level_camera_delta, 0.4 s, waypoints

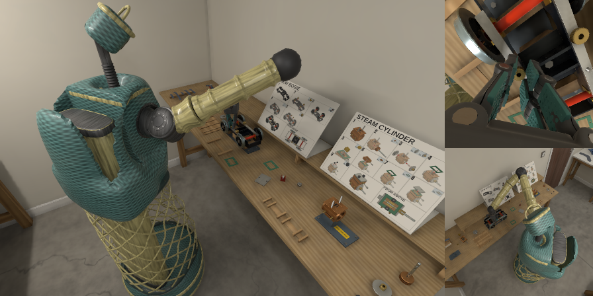R 32 767 1272, 2 100 0, 93 -2 -37, 16. Base. Camera 883, -2 60 80, 100 4 0

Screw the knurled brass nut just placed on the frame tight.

R499499500500528501484 B500500501
